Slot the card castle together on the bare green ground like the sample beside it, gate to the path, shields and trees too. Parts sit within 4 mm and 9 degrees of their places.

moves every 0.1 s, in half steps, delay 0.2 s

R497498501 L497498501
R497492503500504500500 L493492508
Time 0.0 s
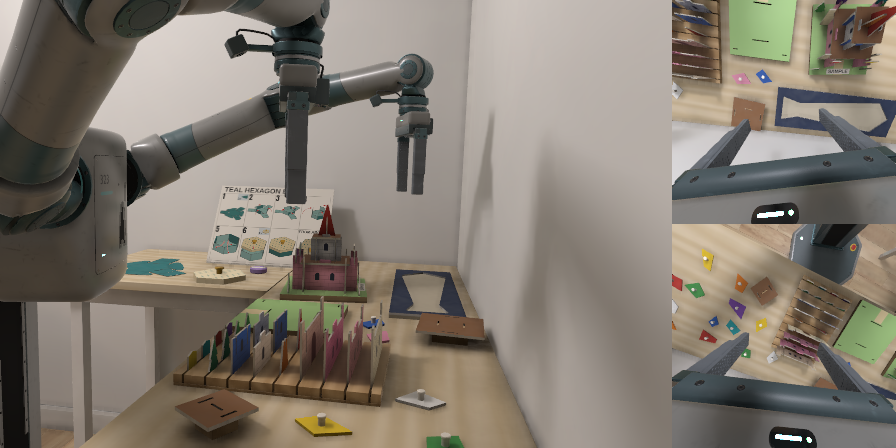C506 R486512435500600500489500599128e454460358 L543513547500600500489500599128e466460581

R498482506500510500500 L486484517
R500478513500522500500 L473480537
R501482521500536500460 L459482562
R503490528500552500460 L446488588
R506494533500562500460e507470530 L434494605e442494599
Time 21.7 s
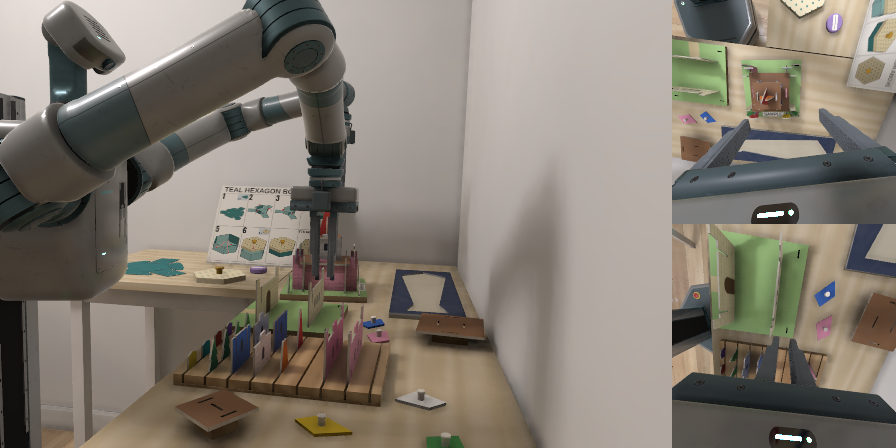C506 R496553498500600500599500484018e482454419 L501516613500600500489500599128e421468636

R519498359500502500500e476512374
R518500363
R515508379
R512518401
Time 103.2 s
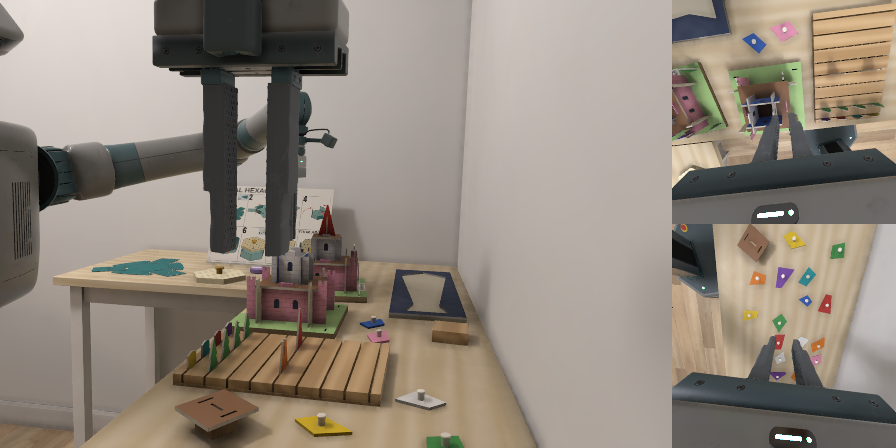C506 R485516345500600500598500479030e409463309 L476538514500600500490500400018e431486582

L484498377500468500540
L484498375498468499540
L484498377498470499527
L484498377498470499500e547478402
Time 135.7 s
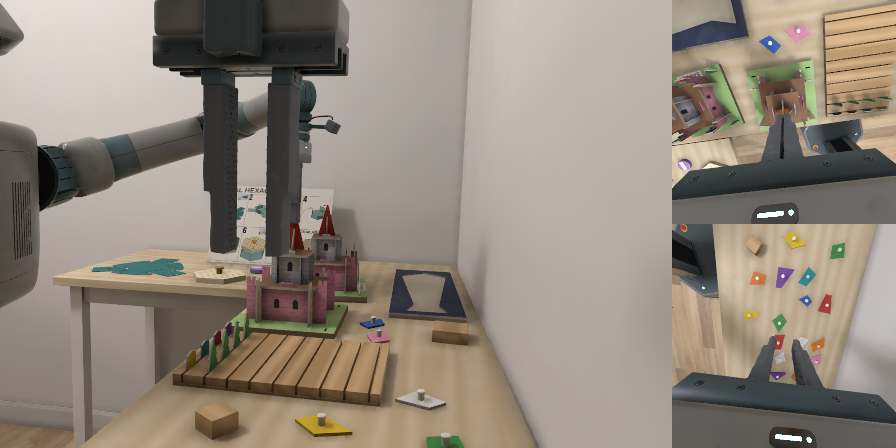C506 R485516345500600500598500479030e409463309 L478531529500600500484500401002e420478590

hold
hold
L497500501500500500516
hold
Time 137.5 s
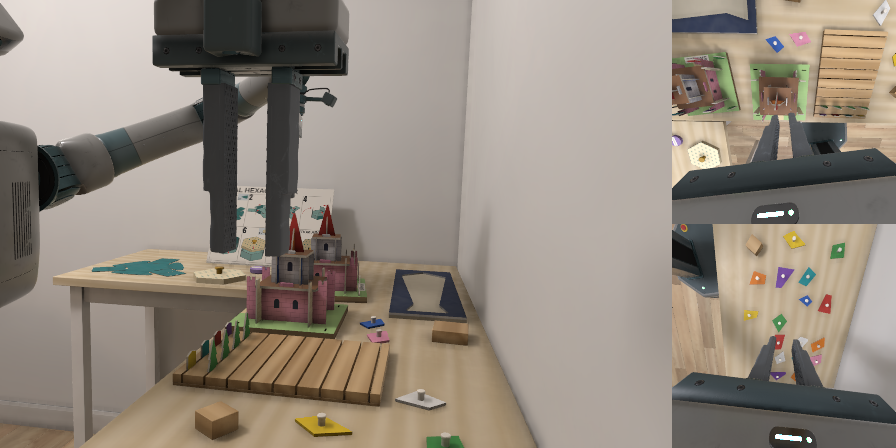C506 R485516345500600500598500479030e409463309 L474516523500600500510500400018e420468585

L457520433498428499500
L457540433498428499500
L456572435498428499500e517496480
L456598435499428502500e526506479
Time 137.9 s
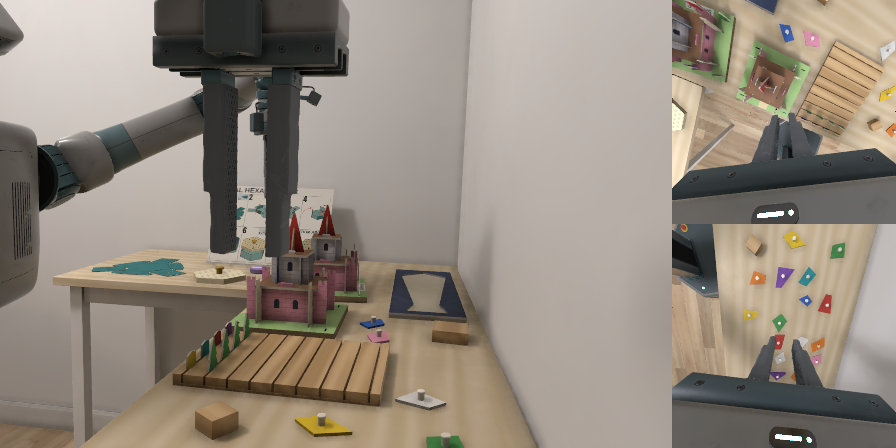C506 R485516345500600500598500479030e409463309 L468517513501600500545500411018e420464583

L456618435499428502500e534514473
L456628435497428501500e542522469
L456634435498430499500e548526463
L455632437498432499500e552530456
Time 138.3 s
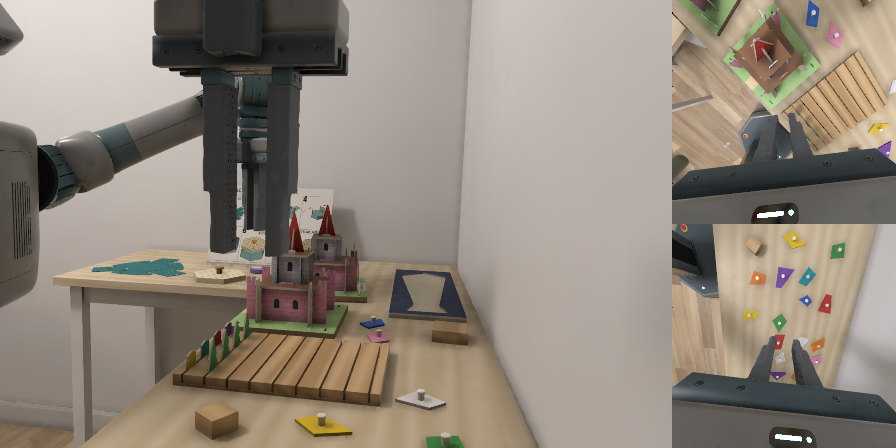C506 R485516345500600500598500479030e409463309 L460537500500600501581500441018e426465577

L461624445498440499500e553534454
L468610456498450499500
L478582472498466499500
L486554485498480499500
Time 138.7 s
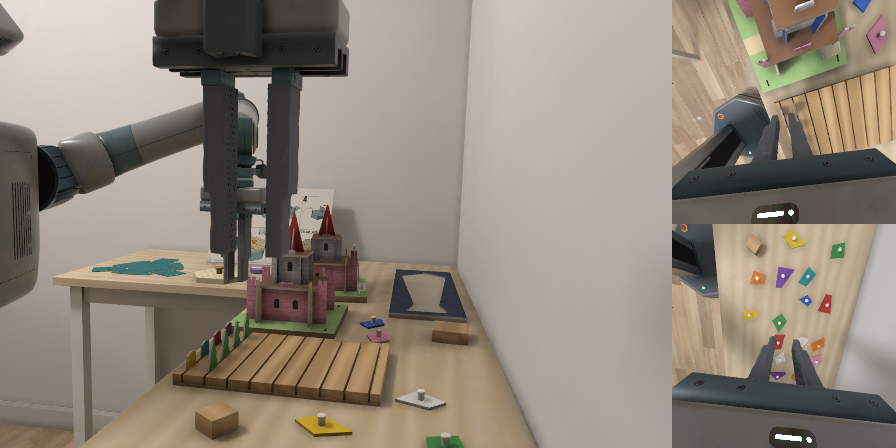C506 R485516345500600500598500479030e409463309 L453559490500600501597500474018e434470570

L492528493
L496510499
hold
hold
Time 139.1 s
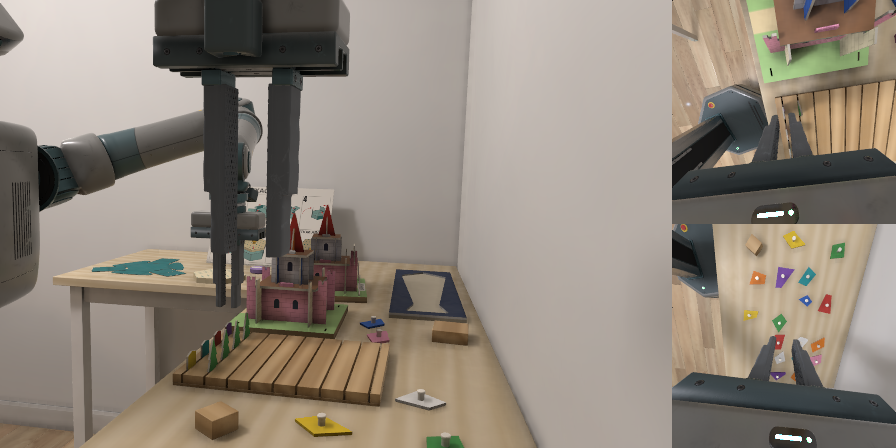C506 R485516345500600500598500479030e409463309 L452566488500600500599500483018e437473567

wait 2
L497508501
L497520501
L497542501
L499556502
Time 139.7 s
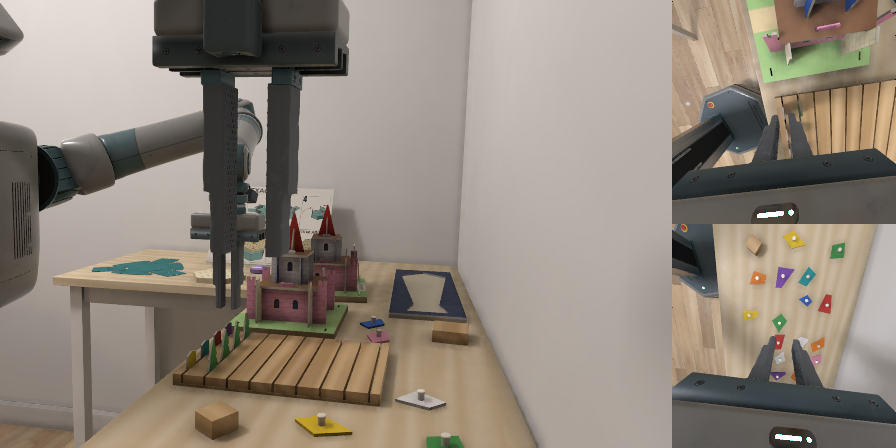C506 R485516345500600500598500479030e409463309 L451568487500600500599500483018e438474568

L497554503e515530492
L497542501500500500500
L497522501
hold
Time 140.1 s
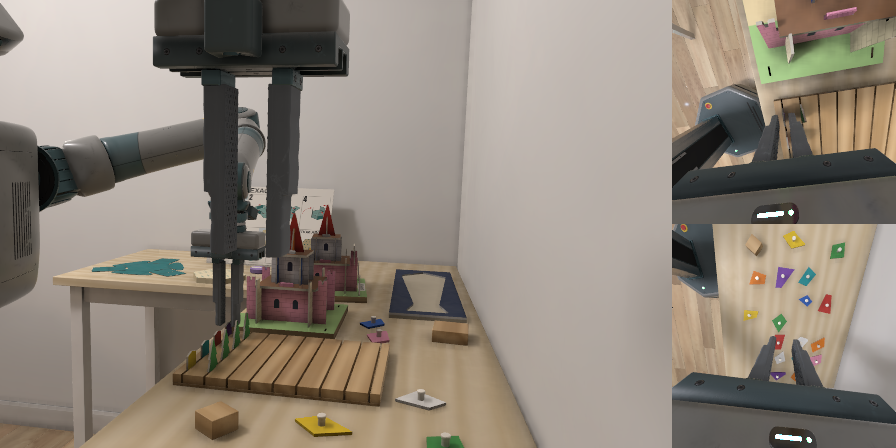C506 R485516345500600500598500479030e409463309 L452576488500600500599500483018e440479566

hold
hold
L499498502500500500482
hold
hold
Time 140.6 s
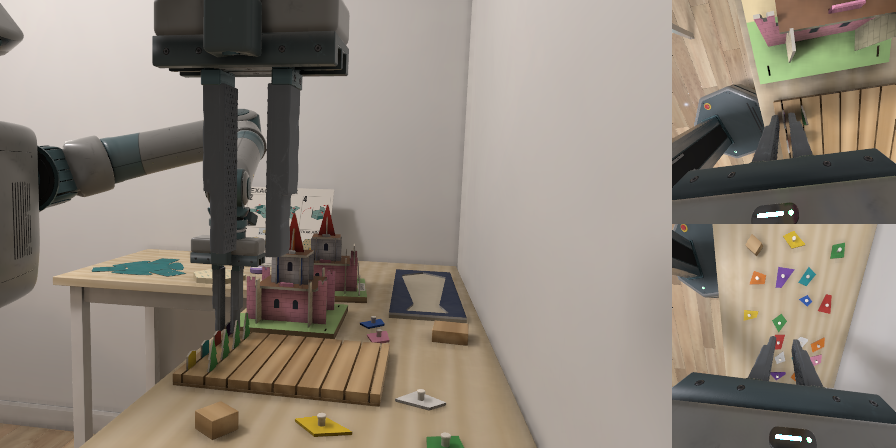C506 R485516345500600500598500479030e409463309 L451578488500600500599500483018e441480566

hold
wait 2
L497488501
L497474501
L497446501
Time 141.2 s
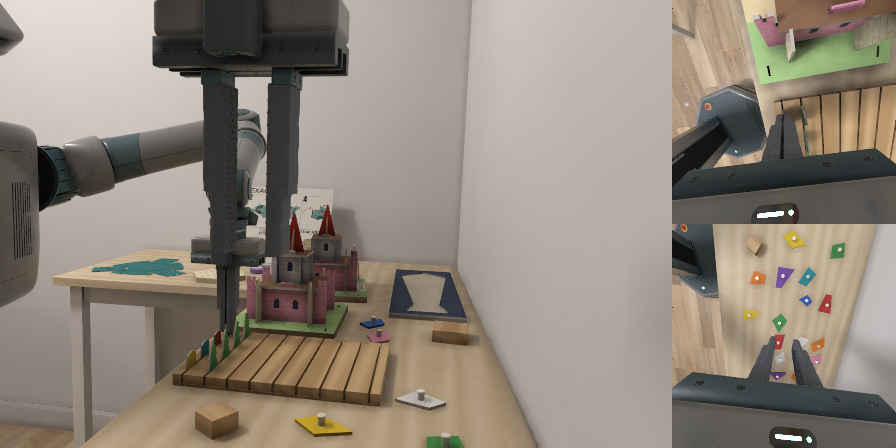C506 R485516345500600500598500479030e409463309 L451578488500600500599500483002e441480566

L501422503
L512396508
L529382516e463440517
L554374528
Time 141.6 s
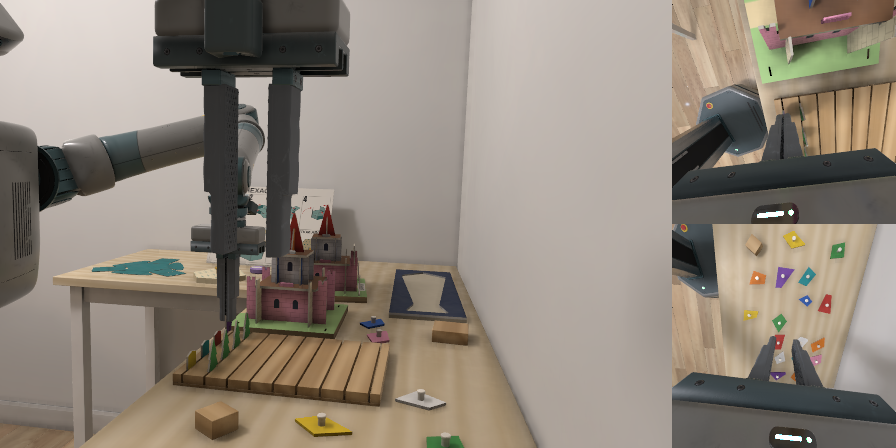C506 R485516345500600500598500479030e409463309 L452568488500600500599500483002e437473568

L577378540
L594394552500498500500
L602418561
L601448571e492502512
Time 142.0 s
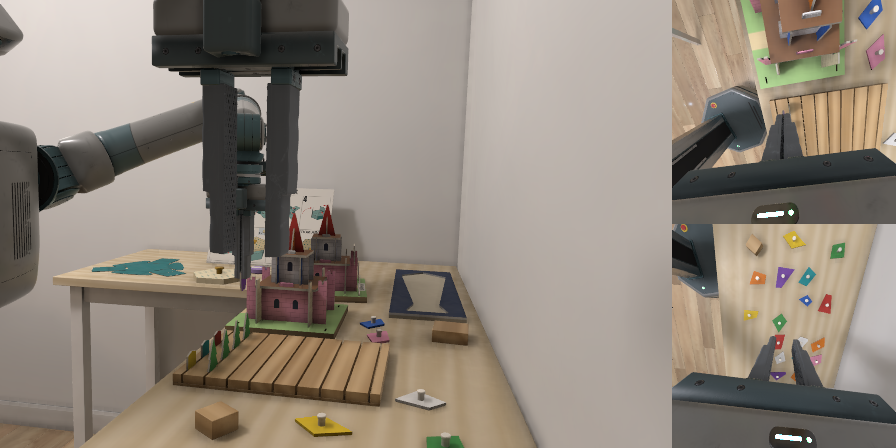C506 R485516345500600500598500479030e409463309 L462548492500600500599500483002e431466571

L596472578e496510511
L588488586e497518516
L579496593e498524520
L570500601e494524523
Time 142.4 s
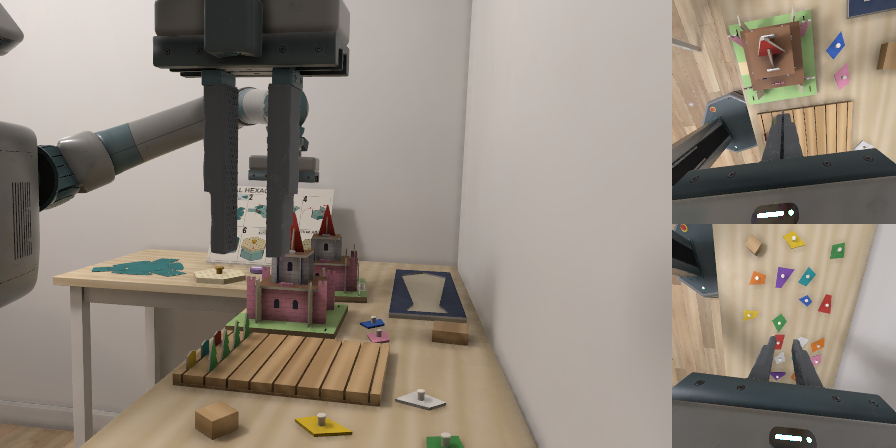C506 R485516345500600500598500479030e409463309 L479539504499600500599501484002e430467574

L563502609501498498500e489524528
L555508615e489526528
L547518614
L536536602
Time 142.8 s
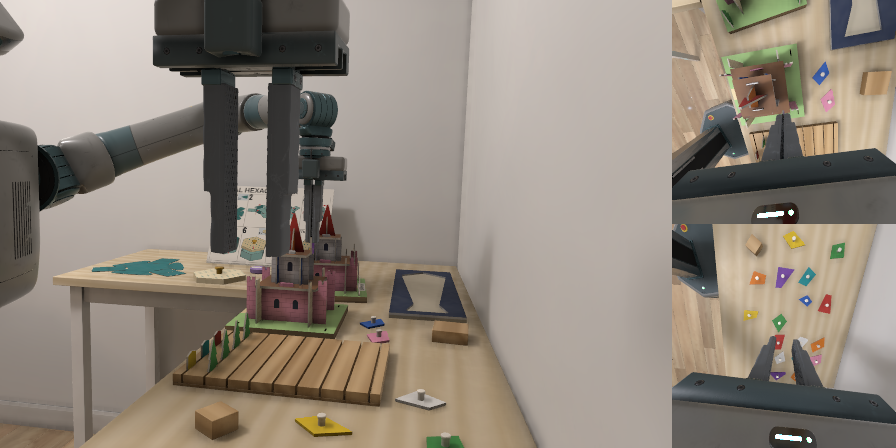C506 R485516345500600500598500479030e409463309 L492539521499600499599500484002e428471579

L528554583
L517554556
L508544532
L502524513
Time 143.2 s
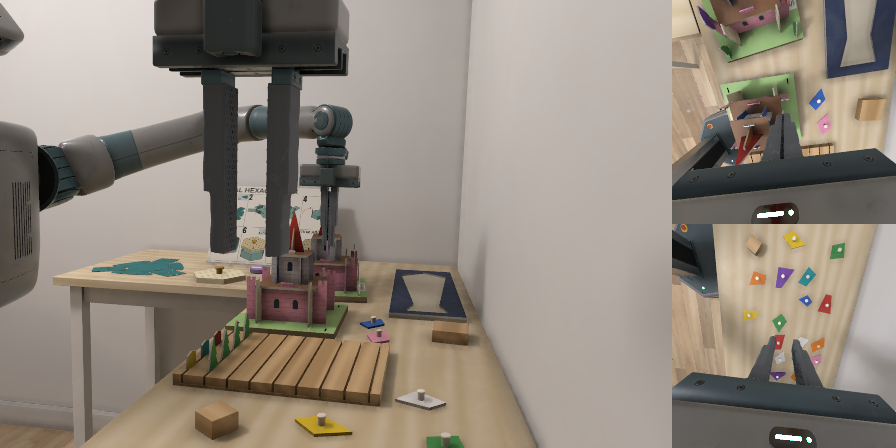C506 R485516345500600500598500479030e409463309 L498545537500600499599500484002e426478584

hold
hold
hold
hold
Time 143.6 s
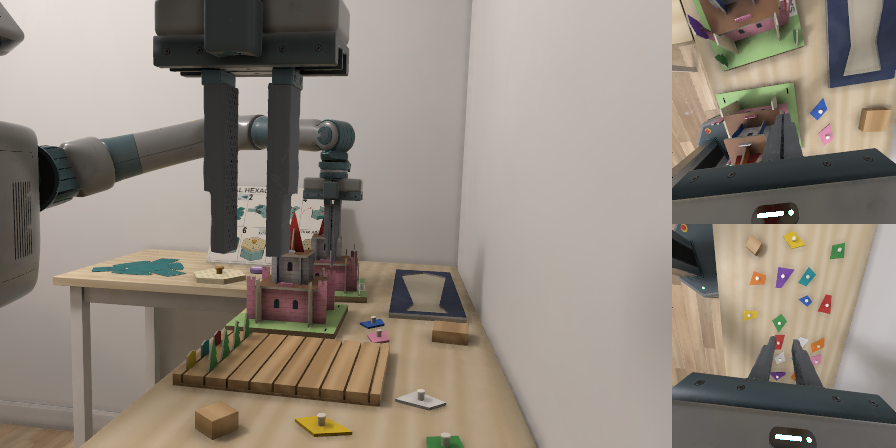C506 R485516345500600500598500479030e409463309 L499550540500600500599500484002e426479585

L498500499
L499502497500498500500
L499506497
L498510499
L497512501
L497514501
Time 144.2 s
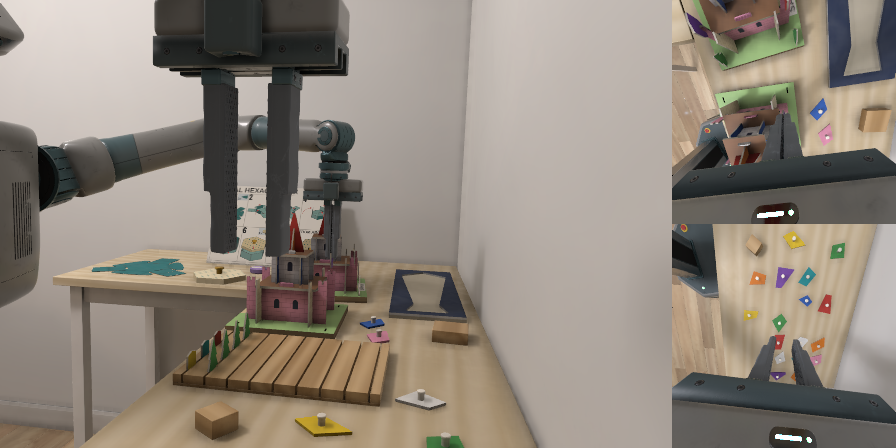C506 R485516345500600500598500479030e409463309 L499551540500600500599500485002e426480584

L497514501e506502496
L497514501
L498512499
L498512499
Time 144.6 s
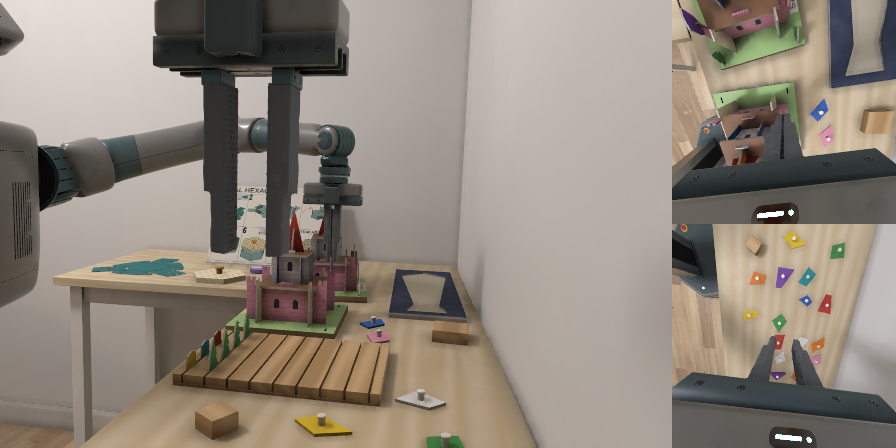C506 R485516345500600500598500479030e409463309 L499553540500600500599500485002e427480584

L497512501
L499512502
L497512501
hold
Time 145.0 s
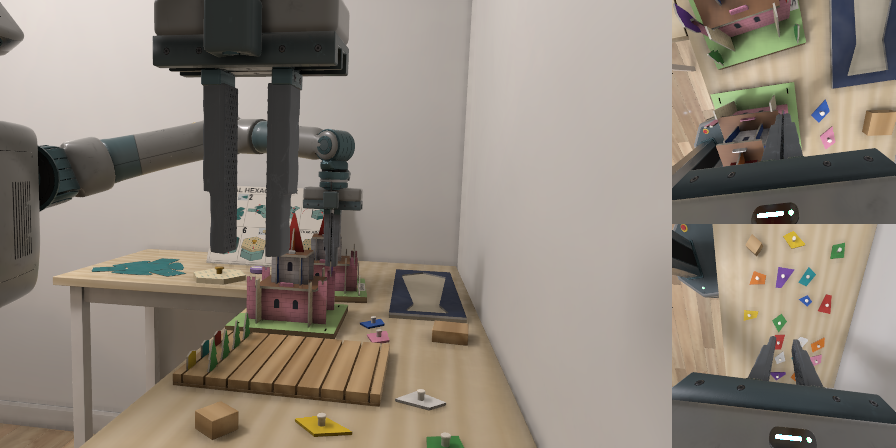C506 R485516345500600500598500479030e409463309 L499556540500600500599500485002e427481585

hold
hold
L497500501500500500516
hold
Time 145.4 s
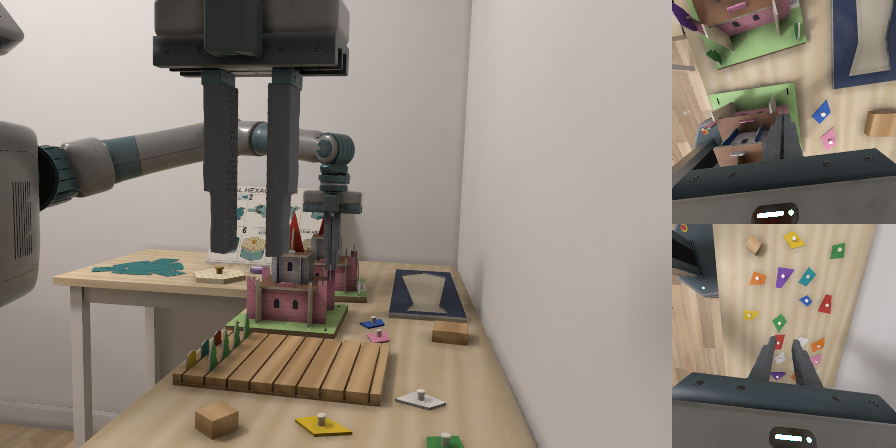C506 R485516345500600500598500479030e409463309 L499557540500600500599500485002e427482585

hold
hold
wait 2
L498488499
L498476499
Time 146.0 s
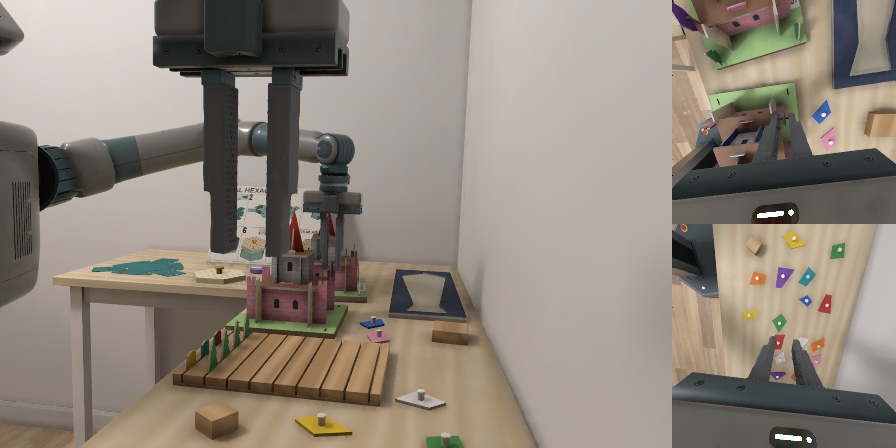C506 R485516345500600500598500479030e409463309 L499557540500600500599500485018e427482585

L496452492
L494432481
L488412460e504452474
L480402439
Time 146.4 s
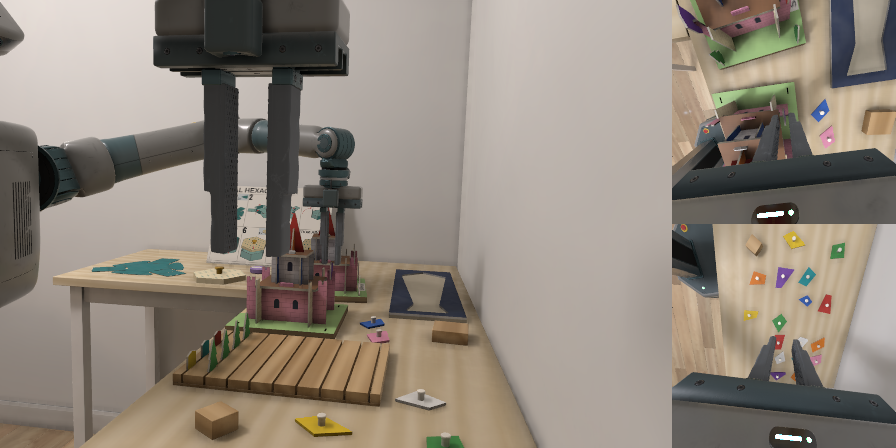C506 R485516345500600500598500479030e409463309 L499551539500600500599500485018e427479584

L473410415
L466426398500502500500
L462454391e523462451
L459474388
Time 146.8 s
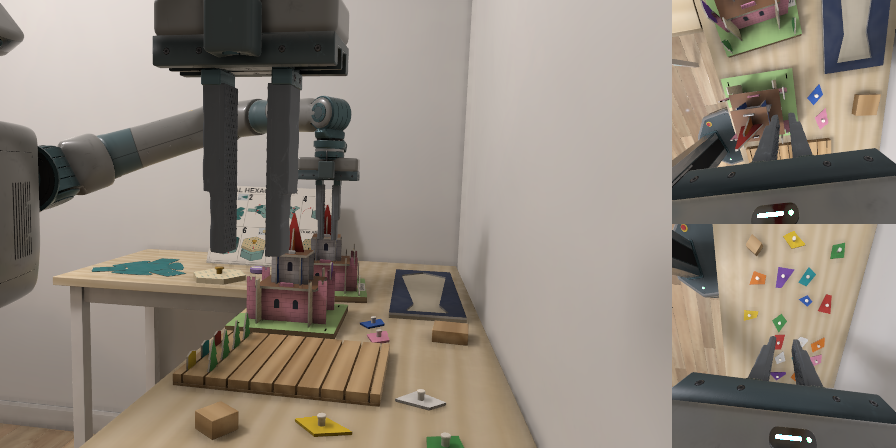C506 R485516345500600500598500479030e409463309 L495536526500600500599500485018e428470578

L454488390
L449494393
L443498397e523480455
L438500400e519476454
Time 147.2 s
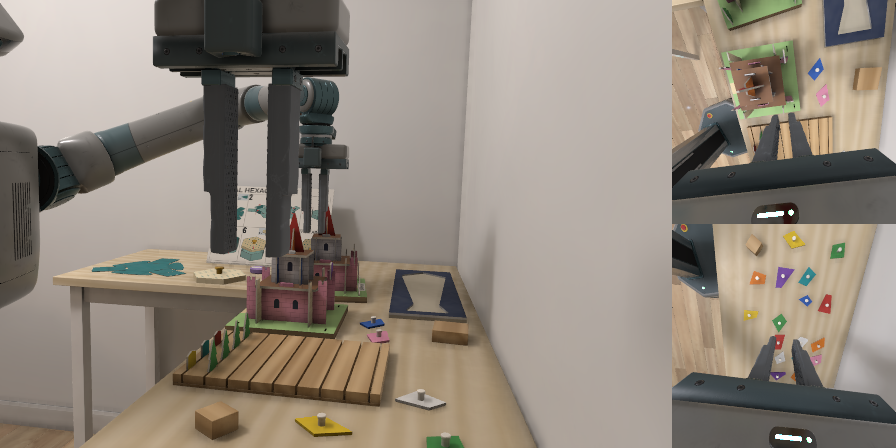C506 R485516345500600500598500479030e409463309 L488533507500600501599500485018e431465571

L433500404e518476453
L429504407e518480453
L424518410497502501500e519486456
L419536412
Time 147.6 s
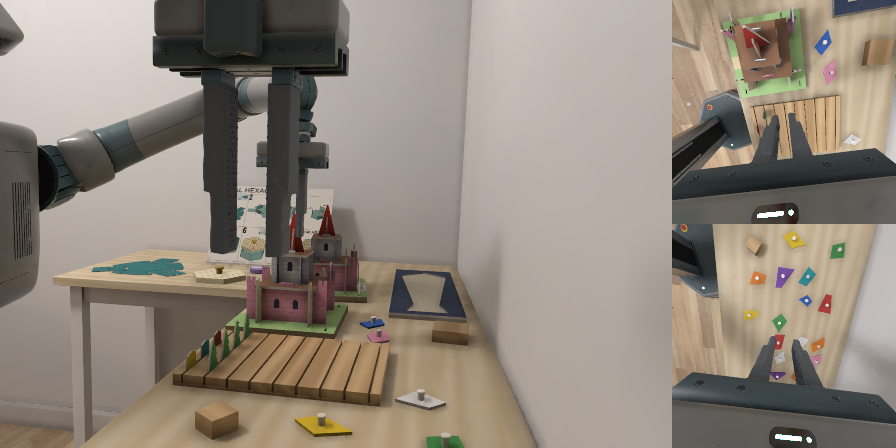C506 R485516345500600500598500479030e409463309 L477533490501600501599500485018e434461563

L414562417
L410584420
L409602424e543524440
L412610429500502500500e545528433
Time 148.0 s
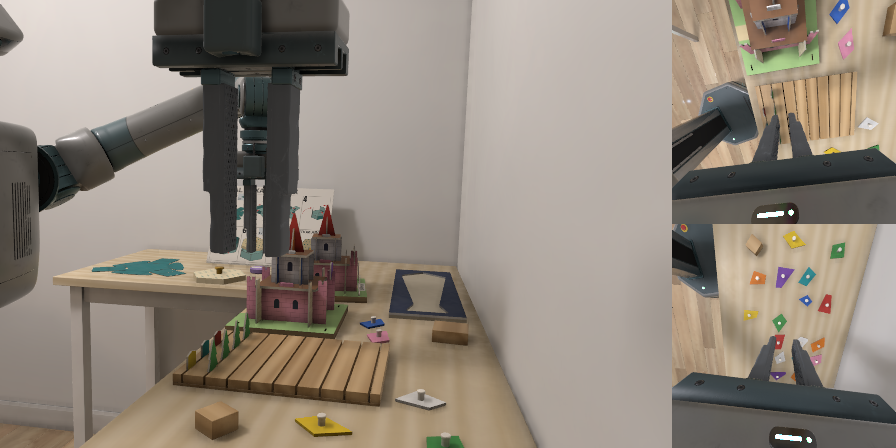C506 R485516345500600500598500479030e409463309 L463542475500600500599500484018e438460555

L423604441e543532434
L435592453e538536443
L457566471e527530463
L475544486e519524481
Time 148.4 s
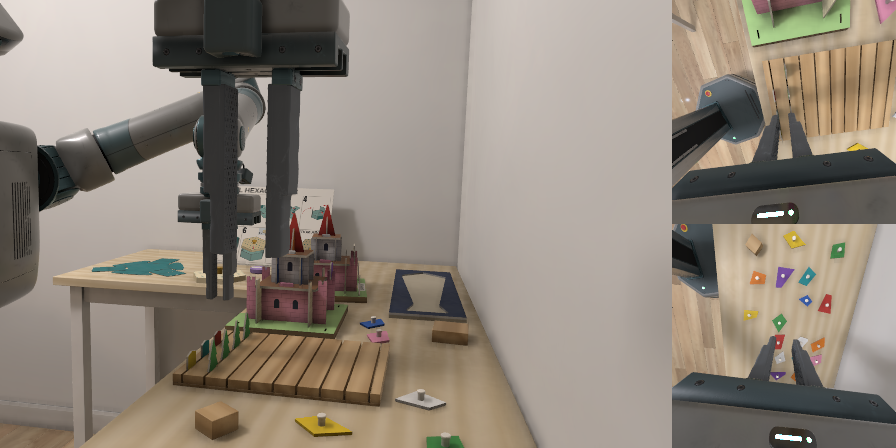C506 R485516345500600500598500479030e409463309 L450560464501600501599500483018e445465543

L489522494e510514489
hold
hold
L497498501
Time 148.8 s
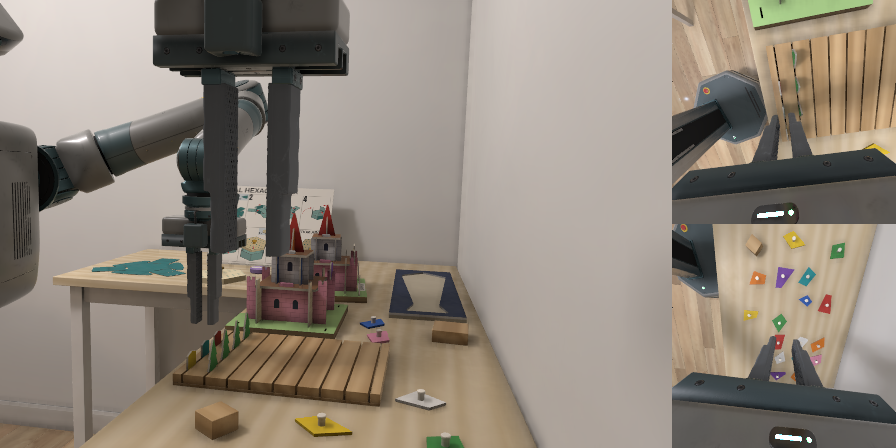C506 R485516345500600500598500479030e409463309 L447566462500600500599500483018e447467540

hold
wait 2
L499508502
L499520502
L499542504
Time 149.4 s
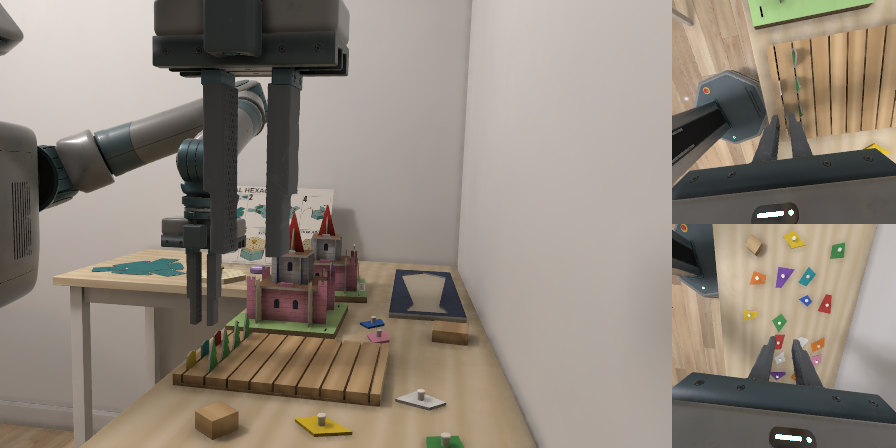C506 R485516345500600500598500479030e409463309 L447566462500600500599500483018e447467540

L499556504
L497554501
L497540501
L497522501
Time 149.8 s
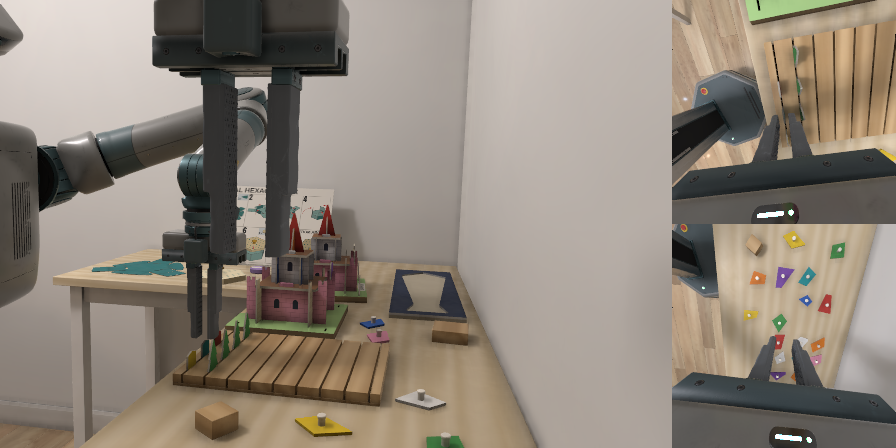C506 R485516345500600500598500479030e409463309 L447575462500600500599500483018e450473539

hold
hold
hold
L497498501500500500482
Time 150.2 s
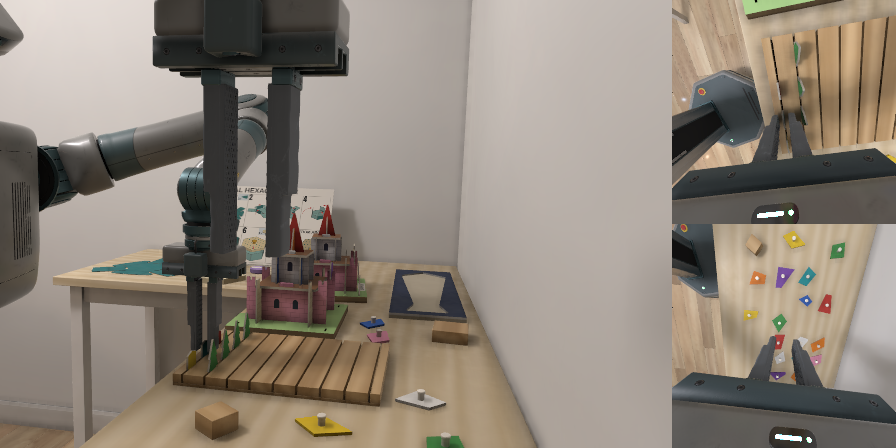C506 R485516345500600500598500479030e409463309 L447578462500600500599500483018e451475539

hold
hold
hold
hold
hold
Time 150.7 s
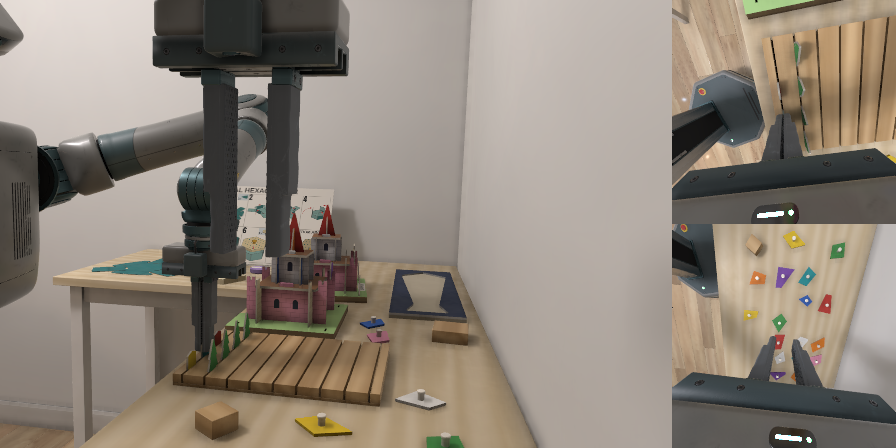C506 R485516345500600500598500479030e409463309 L447578462500600500599500483002e451475539

L499488502
L499472502
L499444502e484464510
L501416504e475448517
L511390516e464438532
L524378531e457442547
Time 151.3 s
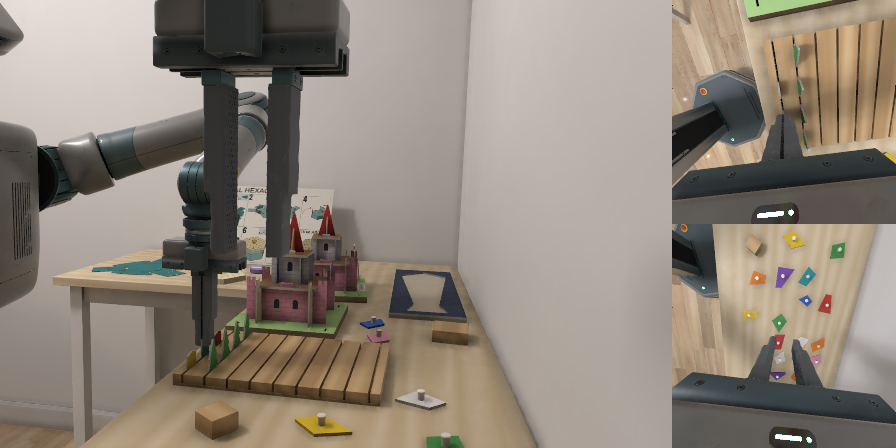C506 R485516345500600500598500479030e409463309 L447574462500600500599500483002e450472540

L546384553e455456565
L563400571499498502500e457476574
L578430589e464498577
L588458598e470512572
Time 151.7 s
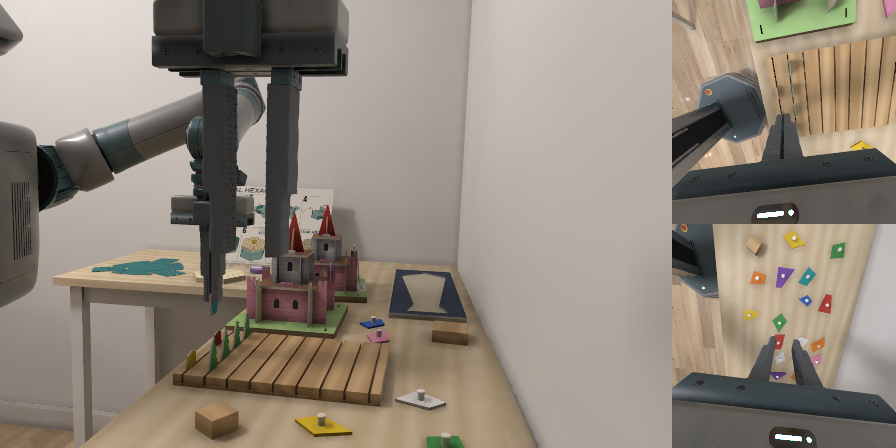C506 R485516345500600500598500479030e409463309 L453553467500600500599500483002e441461550

L591480601
L591492601
L591498601
L591500601
